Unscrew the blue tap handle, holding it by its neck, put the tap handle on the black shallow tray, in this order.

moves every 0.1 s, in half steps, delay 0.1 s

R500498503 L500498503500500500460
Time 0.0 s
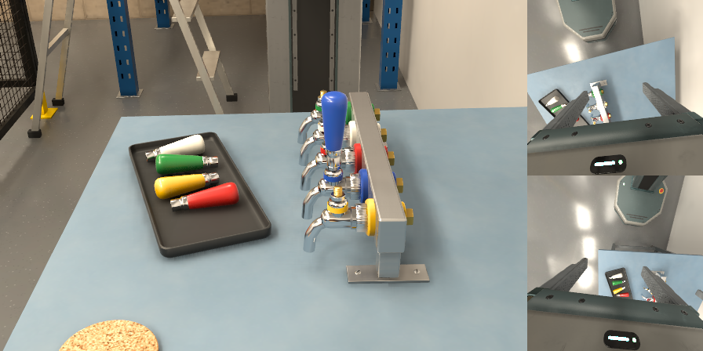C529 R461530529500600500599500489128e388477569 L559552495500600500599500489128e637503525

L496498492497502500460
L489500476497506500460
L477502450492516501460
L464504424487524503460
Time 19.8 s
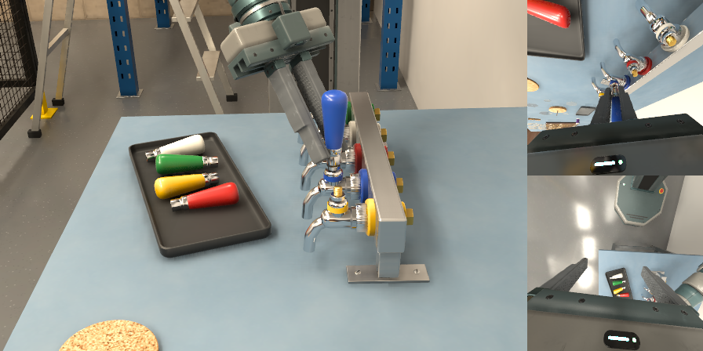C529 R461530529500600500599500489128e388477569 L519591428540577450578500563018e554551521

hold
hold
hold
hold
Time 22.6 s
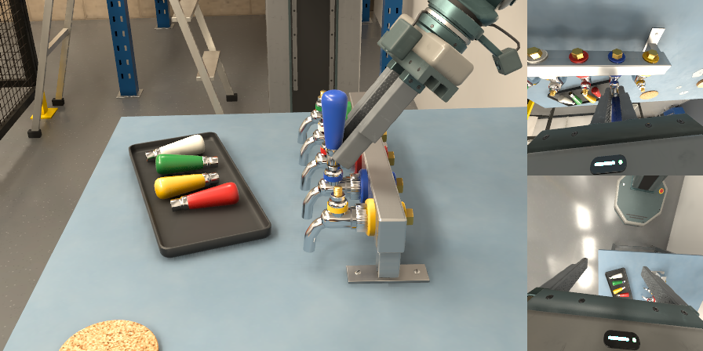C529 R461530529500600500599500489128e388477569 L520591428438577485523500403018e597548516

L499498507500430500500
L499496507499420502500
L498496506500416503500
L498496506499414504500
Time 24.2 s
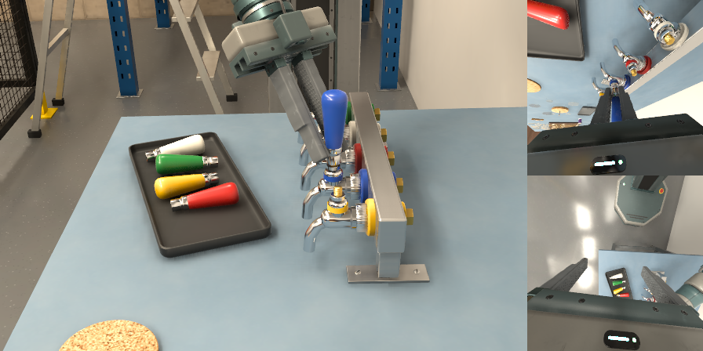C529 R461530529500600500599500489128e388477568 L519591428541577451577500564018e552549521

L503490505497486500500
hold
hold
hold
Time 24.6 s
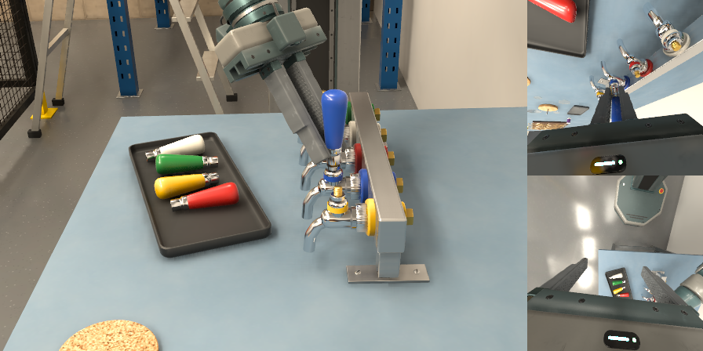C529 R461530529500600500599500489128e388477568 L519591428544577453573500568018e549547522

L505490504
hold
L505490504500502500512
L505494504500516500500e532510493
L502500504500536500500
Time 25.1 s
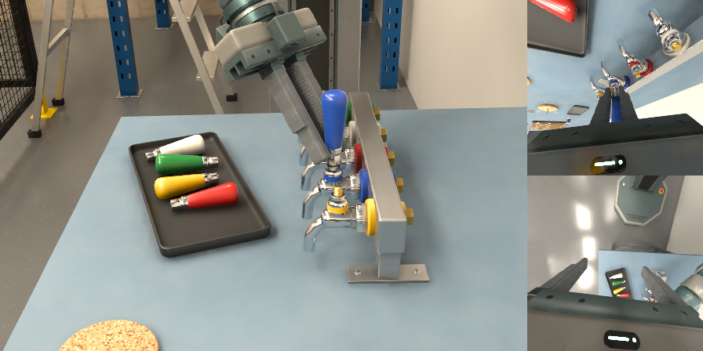C529 R461530529500600500599500489128e388477569 L519590428543577453574500568030e551547521

L503506503500558500500
L503504503500578500500
L505502504500594500500
L505500507500610500500
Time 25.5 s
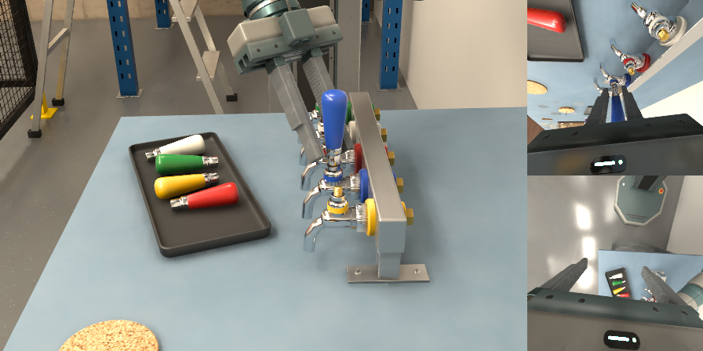C529 R461530529500600500599500489128e388477569 L519591428526577441591500541030e571557520

L505498507500622500500e677530508
L503496505500626500500e666506509
L503496505499624502500
L502494504499614502500
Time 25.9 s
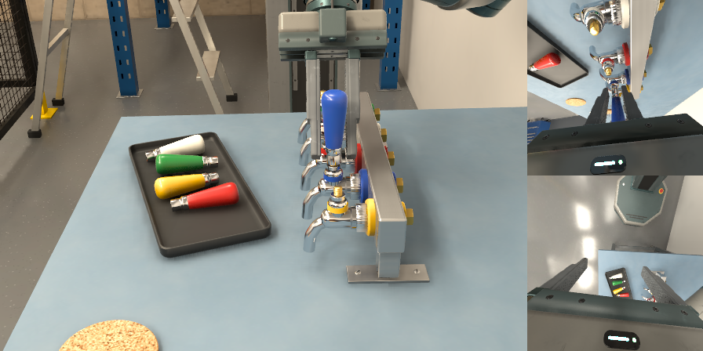C529 R461530529500600500599500489128e388477569 L519592429486577438597499476030e597560521

L502492501500604503500
L502492501500598503500e540456489
L501492498500592503500e508454484
L503492497499590504500e477452478
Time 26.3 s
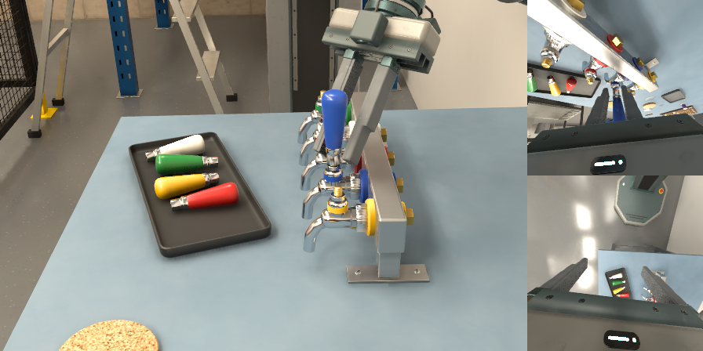C529 R461530529500600500599500489128e388477569 L519592429454578457568499426030e607555520

L503492497499588504500
L500492500497574503500
L499494504497558503477
L498494506499536502500
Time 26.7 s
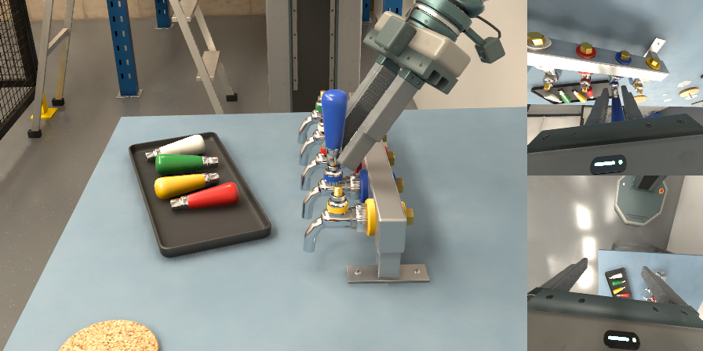C529 R461530529500600500599500489128e388477569 L520591428439577482528500404028e598547516

hold
hold
hold
L501496506498488499500
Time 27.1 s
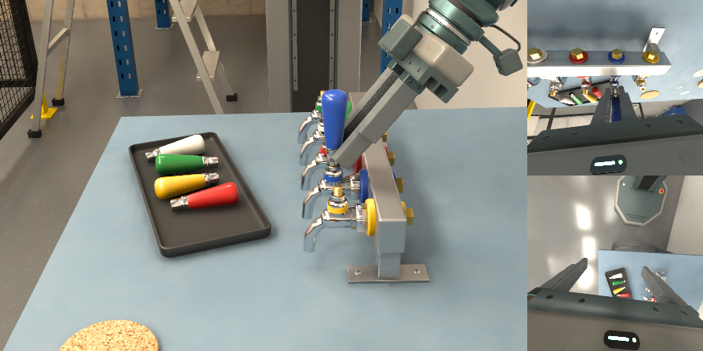C529 R461530529500600500599500489128e388477569 L520591428437577489517500401018e595545515

L501496506498470499500
L499496507498448499500
L499496507499432502500e561552527
L499494507497422503500
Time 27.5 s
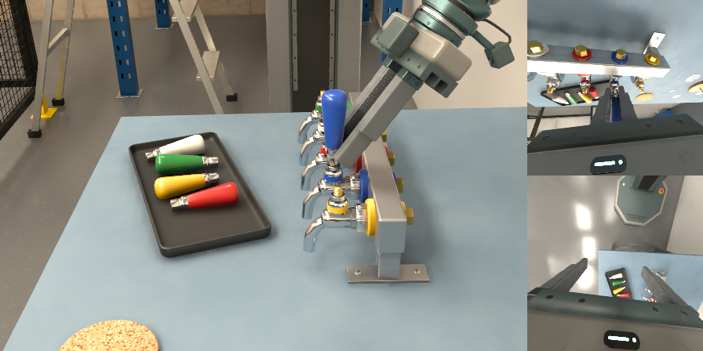C529 R461530529500600500599500489128e388477569 L520591428440577480531500405018e601548517

L498494506499418504500
L498494506499416504500
L498496506499412504500
L498496506499406504500
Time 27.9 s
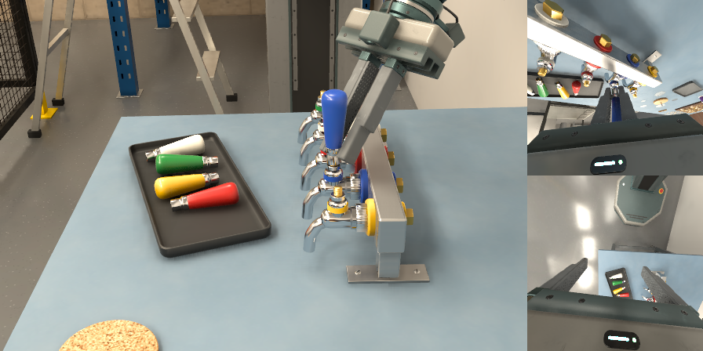C529 R461530529500600500599500489128e388477569 L520591428458577452574499433018e607556521

L496496505499398504500
L496496505499394504500
L497496503499392504500
L497496503499392504500
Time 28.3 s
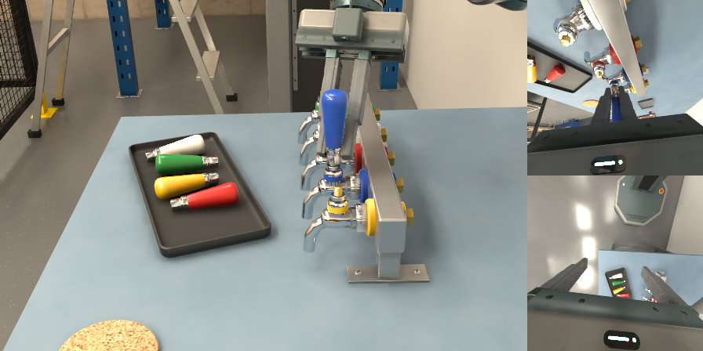C529 R461530529500600500599500489128e388477569 L519591429490577436599499483018e591559520

L500496503499394504500
L502496501497396503500e329450497
L502496501499406502500
L502496501499422502500
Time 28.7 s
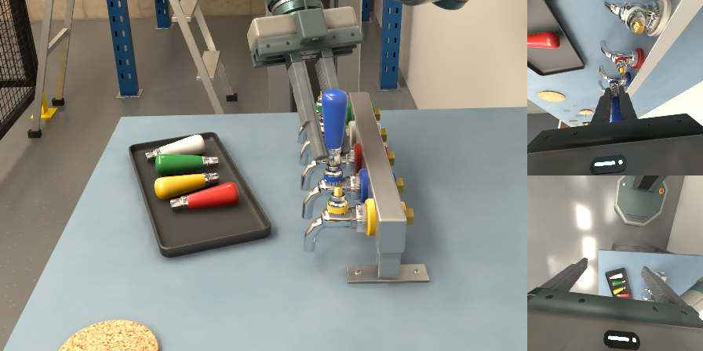C529 R461530529500600500599500489128e388477569 L519591429527577442591499541018e564553519

L503494503499442502500
L505490504497466500500
L505488504
L505488504497494500500
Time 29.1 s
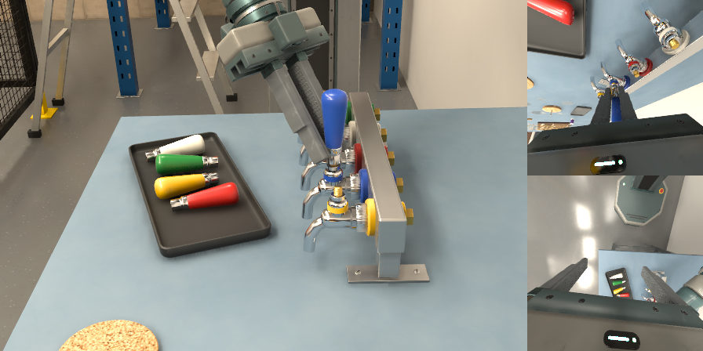C529 R461530529500600500599500489128e388477568 L519591428543577453574500567018e550546521

hold
hold
hold
hold
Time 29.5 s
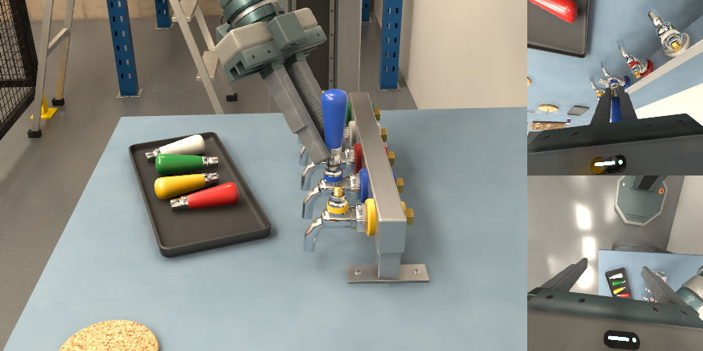C529 R461530529500600500599500489128e388477569 L518591428543577453573500568018e550546521

L505490504498516499512
L503494503498536499500
L505494504498560499500
L505504504500578500500
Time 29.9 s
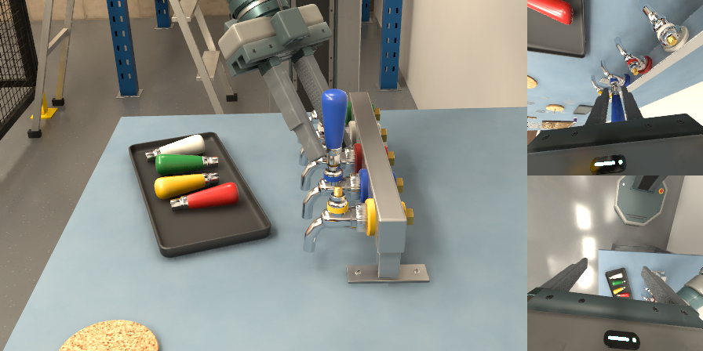C529 R461530529500600500599500489128e388477568 L519590429536577447583500556030e559551520

L505502504500594500500e657556497
L505500504500610500500
L503498505498622499500
L503498505500626500500e667506510
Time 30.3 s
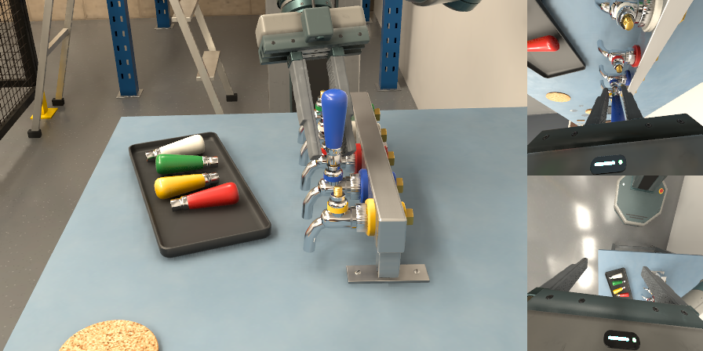C529 R461530529500600500599500489128e388477569 L519591428502577436600500503030e586559520

L503496505500624500500
L503496505499614502500
L502494504500602503500e572466500
L502494501500594503500
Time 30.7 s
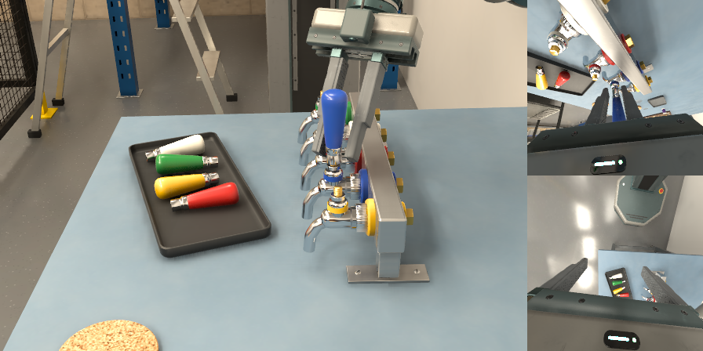C529 R461530529500600500599500489128e388477569 L519592429467577446585499447030e603558521

L501492498500590503500
L501492498499588504500
L501492498497586503500
L502494501497576503500
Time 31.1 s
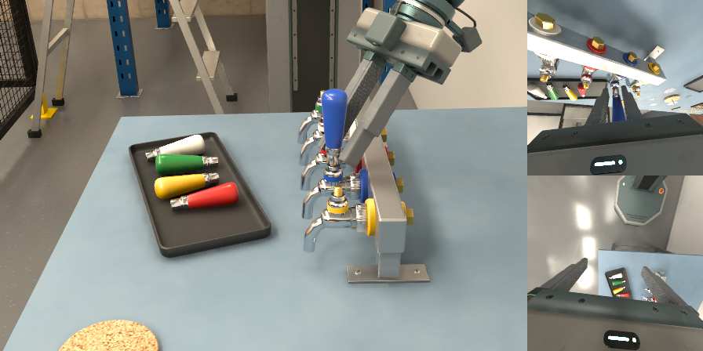C529 R461530529500600500599500489128e388477569 L520591428443577472544500410030e605550518

L500494503499560502478
L499494504499540502500
hold
hold
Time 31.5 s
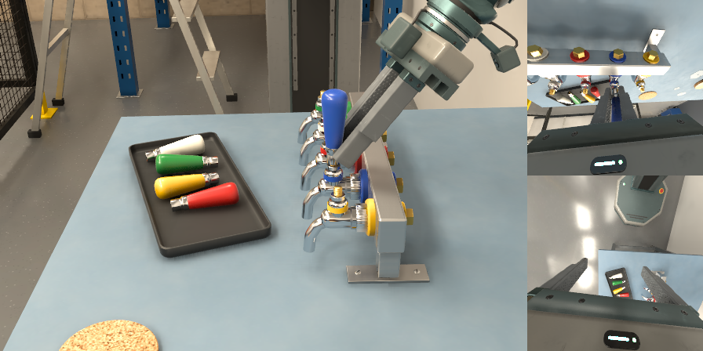C529 R461530529500600500599500489128e388477569 L520591428437577489518500402018e596545515

hold
L501496506498490499500
L501496506498474499500
L499496507500452500500
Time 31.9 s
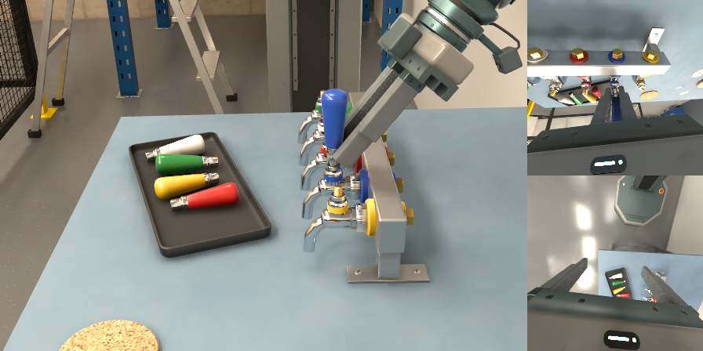C529 R461530529500600500599500489128e388477569 L520591428437577487520500402018e596545515

L496496507499436502500e555556527
L498496506499424502500e543560530
L498494506499418504500
L498494506499414504500
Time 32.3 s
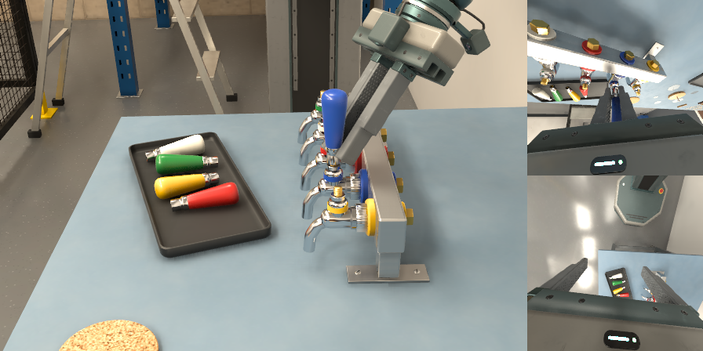C529 R461530529500600500599500489128e387477569 L520591428447577465553499415018e605552519

L498496506499408504500
L496496505499400504500
L496496505499396504500
L496496505499392504500
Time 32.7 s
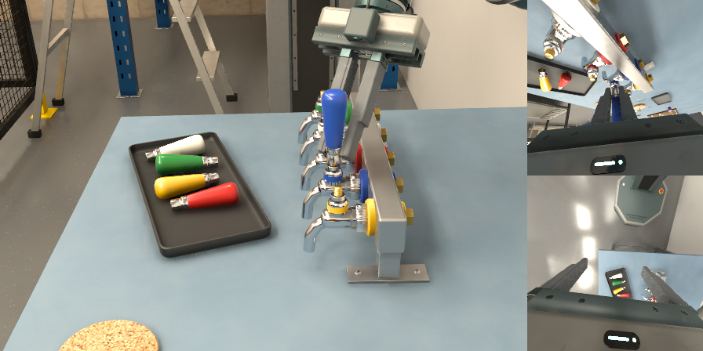C529 R461530529500600500599500489128e388477569 L520591429472577443589498454018e604559521

L497496503499390504500
L497496503499390504500
L499496502497392503500
L499496502497396503500
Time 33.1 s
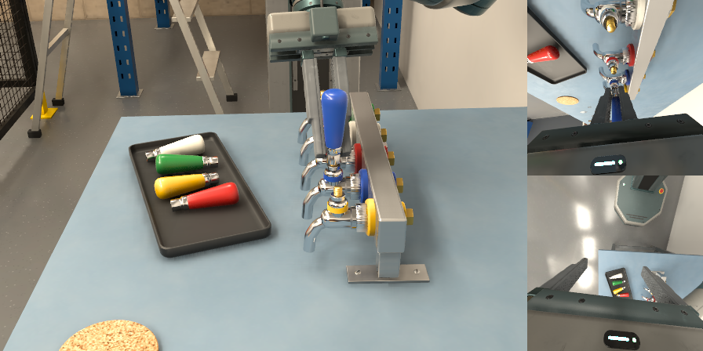C529 R461530529500600500599500489128e388477568 L519591429510577437599499514018e583560520

L502496501497406503500
L502496501497422503500
L503494503496442502500
L505490504
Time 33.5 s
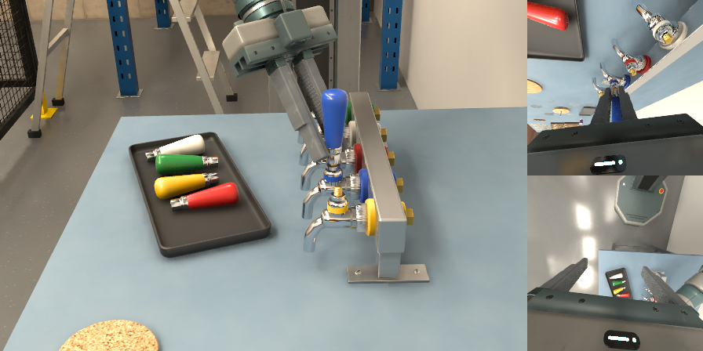C529 R461530529500600500599500489128e388477568 L519591429541577451578499563018e552549521

L505488504497484500500
hold
hold
hold
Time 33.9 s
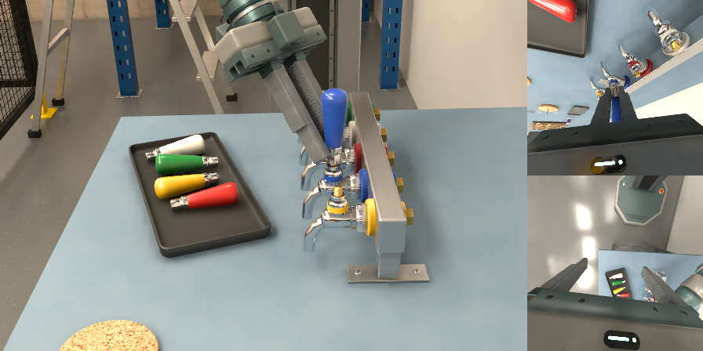C529 R461530529500600500599500489128e388477568 L518591428544577453573500568018e549547521

hold
hold
L503492503497516500512
L503494503497534500500
L503500505498560499500e611560490
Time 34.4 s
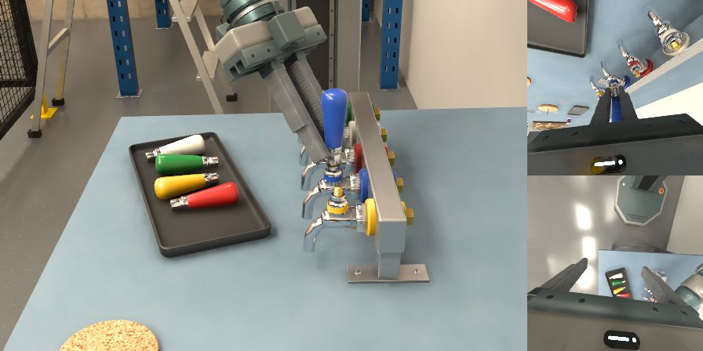C529 R461530529500600500599500489128e388477569 L519590428542577451576500565030e553550521

L505504504500578500500
L505504504501594498500
L505502504501610498500
L503500505500622500500e677528508
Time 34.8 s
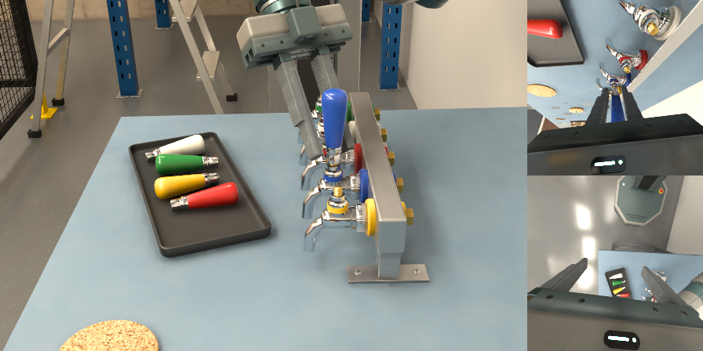C529 R461530529500600500599500489128e388477569 L519591428518577438596500527030e577560520

L503498505500626500500
L503496505499624502500
L502496504499614502500
L503494503500604503500
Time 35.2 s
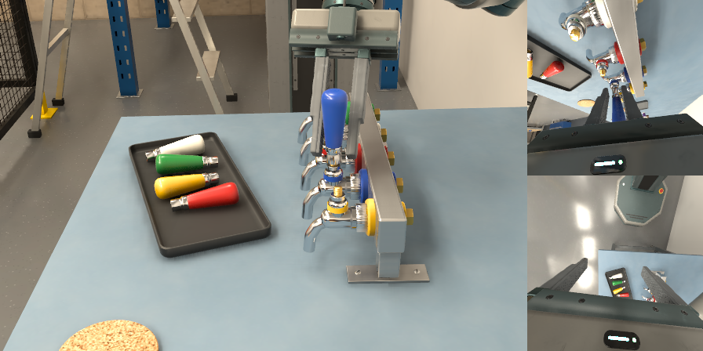C529 R461530529500600500599500489128e388477569 L519591429481577439595499468030e597561521

L503494500500596503500e542456490
L504492498500592503500
L503494497500590503500
L501492498500588503500
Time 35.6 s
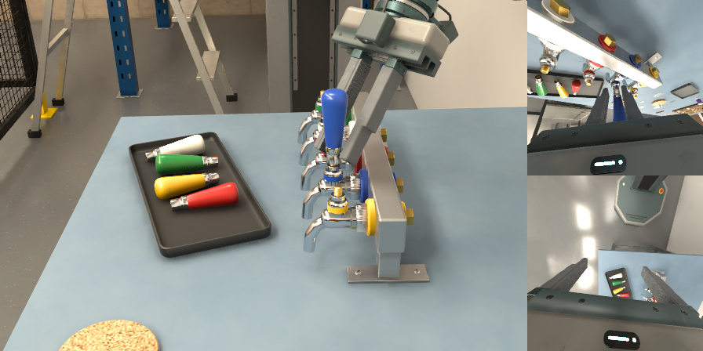C529 R461530529500600500599500489128e388477569 L520591429449578463558499419030e606553519

L500492500497574503500
L499494504497558503477
L499494504499536502500
L501496506
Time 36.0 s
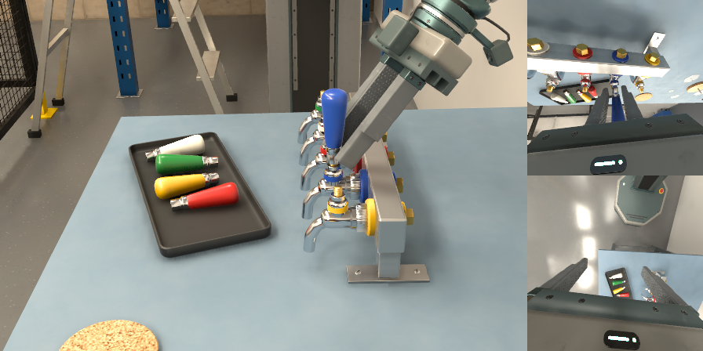C529 R461530529500600500599500489128e388477569 L520591428437577486522500402018e596546515

hold
hold
L501496506498486499500
L501496506498470499500
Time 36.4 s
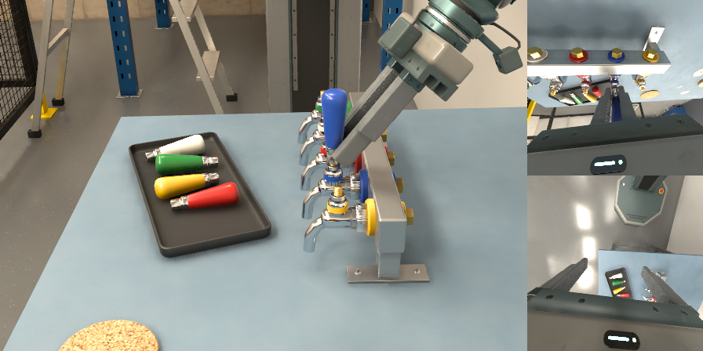C529 R461530529500600500599500489128e388477569 L520591428437577489517500402018e595545515

L499496507498448499500
L499496507499430502500
L499496507497420503500e551550526
L498496506497416503500
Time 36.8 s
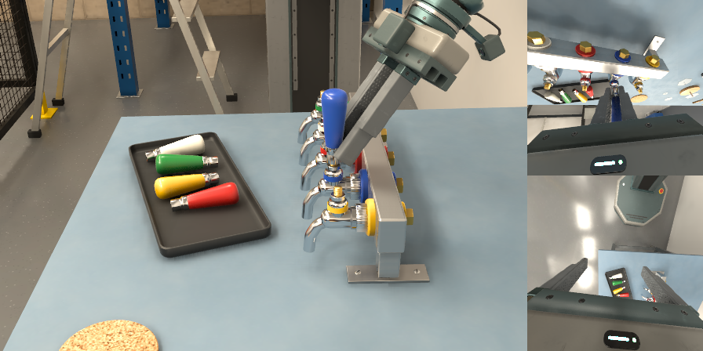C529 R461530529500600500599500489128e387477569 L520591428444578470546499411018e606552519

L498496506499414504500
L496496507499410504500
L496496507499402504500
L498496506499396504500
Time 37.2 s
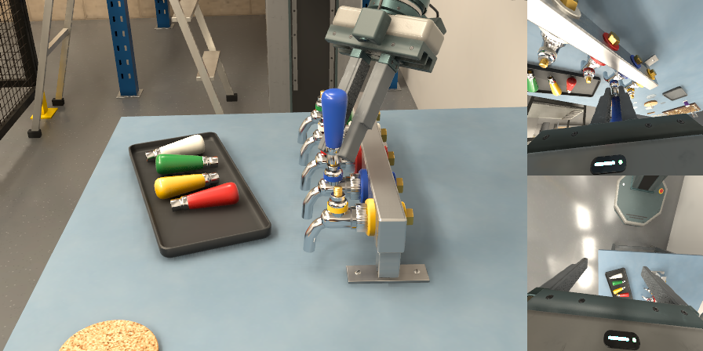C529 R461530529500600500599500489128e388477569 L520591428465577446583498444018e604558521

L498496506499392504500
L496496505499390504500
L499496504499390504500
L499496504499394504500
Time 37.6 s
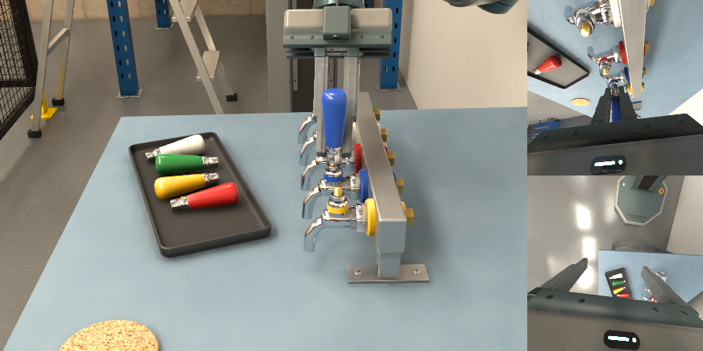C529 R461530529500600500599500489128e388477569 L519591429502577436600499502018e583559520

L500496503497398503500
L500496503499410502500
L500496503497424500500
L502494504497446500500
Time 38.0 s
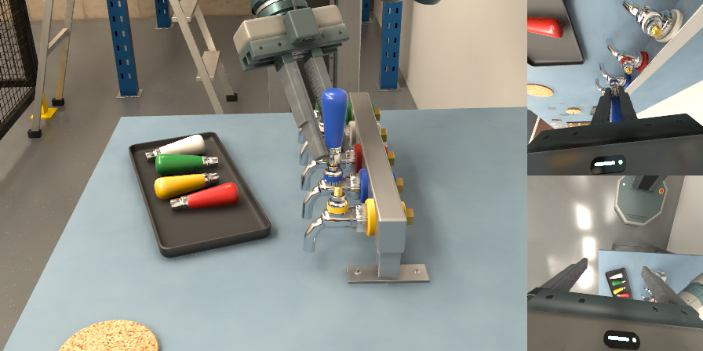C529 R461530529500600500599500489128e388477568 L519591429532577444587500549018e562553520

L503490505
hold
L503488505
hold
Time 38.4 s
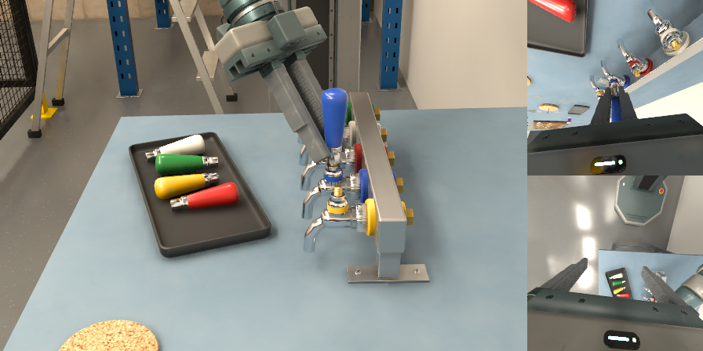C529 R461530529500600500599500489128e388477568 L519591428544577453573500568018e549547521

hold
hold
hold
L502492504498516499512e528510494
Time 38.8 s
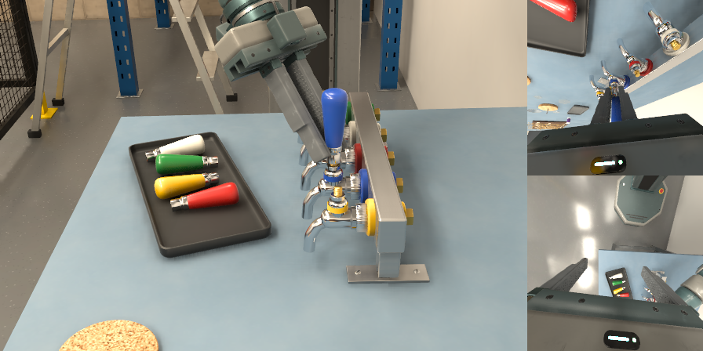C529 R461530529500600500599500489128e388477569 L519591428544577453573500568018e549547521

L502494504498534499500
L505504504500560500500
L506506502500578500500
L507504504500594500500
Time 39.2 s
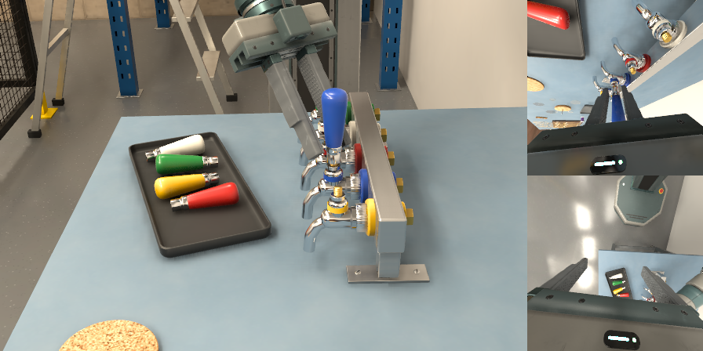C529 R461530529500600500599500489128e388477569 L519590429530576443589500546030e565554520

L505500504500610500500e675542501
L505498507501622498500
L503498505500626500500
L503498505500624500500
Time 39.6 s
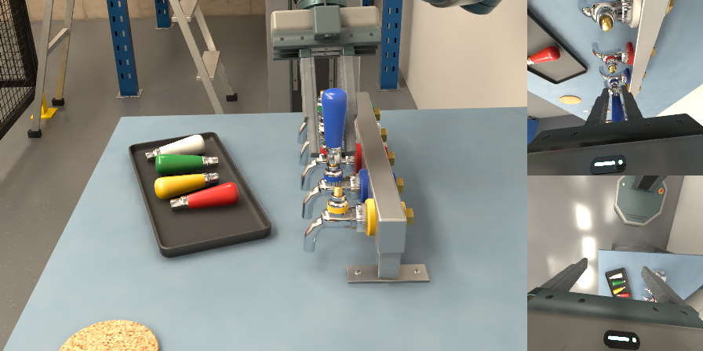C529 R461530529500600500599500489128e388478569 L519591429491577437599499485030e592560520

L503498503500614503500
L504496501500604503500
L503494500500596503500e542454490
L503492500499590502500
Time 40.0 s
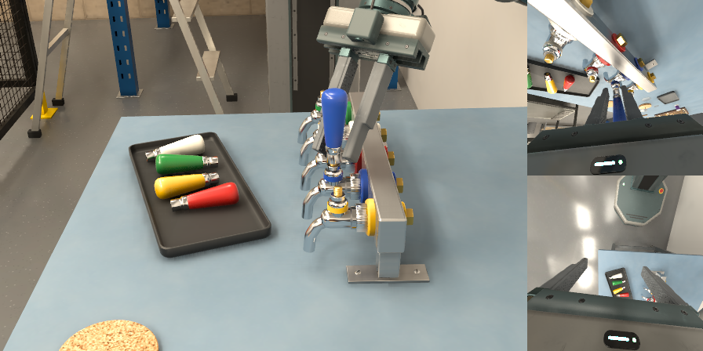C529 R461530529500600500599500489128e388478569 L519591429460578451577499436030e605558521

L504490498499588502500
L504492498500586503500
L500494500499574504500
L499494502499558504478
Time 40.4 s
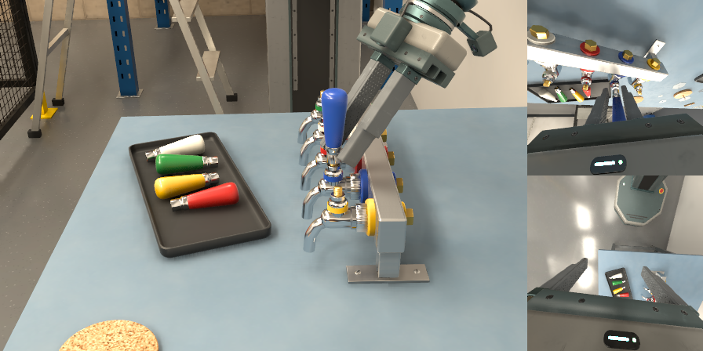C529 R461530529500600500599500489128e388477569 L520591428442578476538500407030e605550518

L499496504499538502500
hold
hold
hold
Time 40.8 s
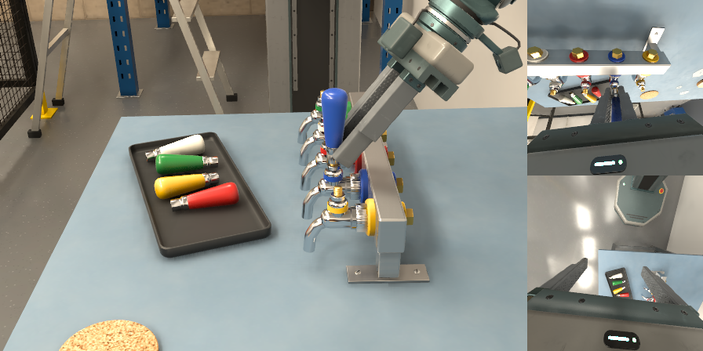C529 R461530529500600500599500489128e388477569 L520591428437577489517500401018e595544515

L501494506498488499500
L499494507498472499500
L499496507497450500500
L498496509499434502500e551562529
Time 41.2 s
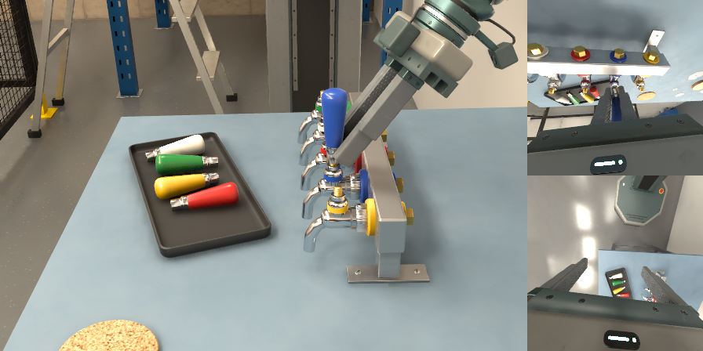C529 R461530529500600500599500489128e388477569 L520591428439577483526500403018e598546516

L496494507497424503500e537566530
L496494507499418504500e515560525
L496494507499414504500
L496494507499406504500
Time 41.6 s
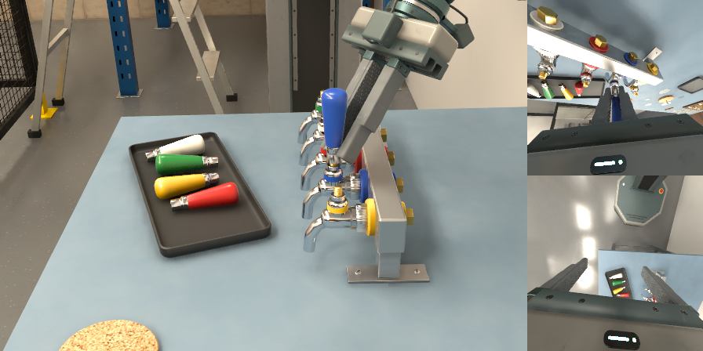C529 R461530529500600500599500489128e388477569 L520591428455577455569498427018e606557521

L496494507499400504500
L496494505499394504500
L496494505499392504500
L497494503499390504500
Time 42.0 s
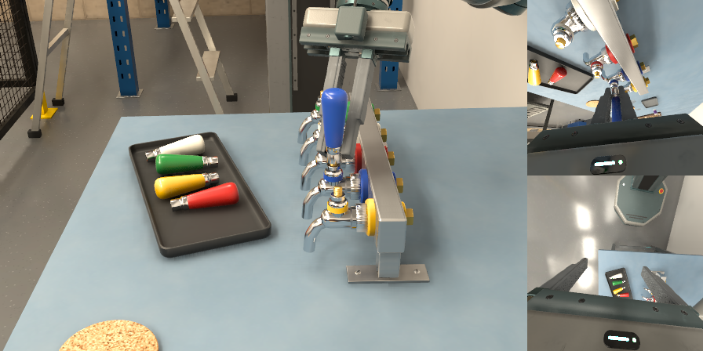C529 R461530529500600500599500489128e388477569 L519591429487577438597498477018e594561521

L497494503498390506500
L497494503496392505500
L499494502496398505500
L500494503496408502500
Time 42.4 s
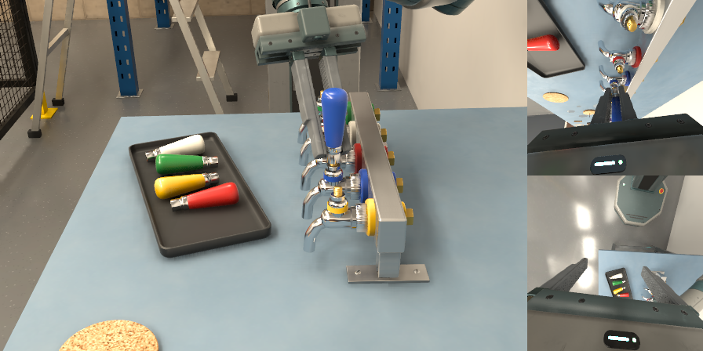C529 R461530529500600500599500489128e388477568 L519591429524577441593499536018e568557520

L500494503496424502500
L502494504496444502500
L503490505497466500500
L503488505
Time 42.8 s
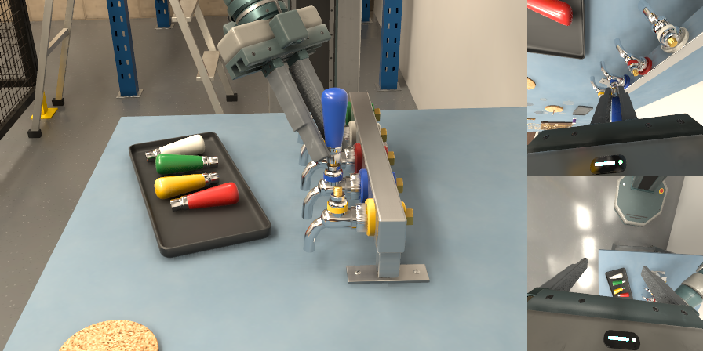C529 R461530529500600500599500489128e388477568 L519591428543577452575499567018e549548522

hold
hold
hold
hold
L502490504497516500512e533514494
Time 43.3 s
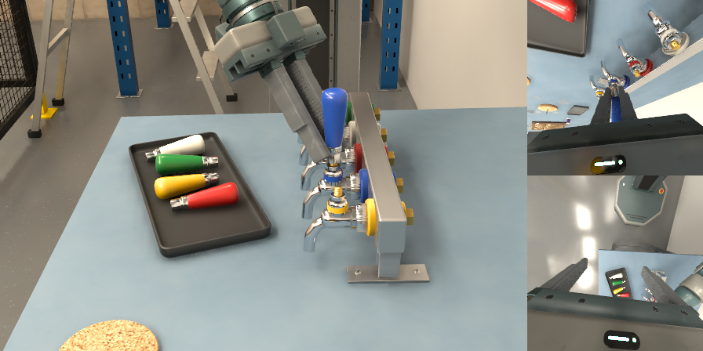C529 R461530529500600500599500489128e388477569 L519591428544577454573499568018e548547522

L502492504497536500500
L505498504499560502500
L506504502500578500500
L507502501500592500500
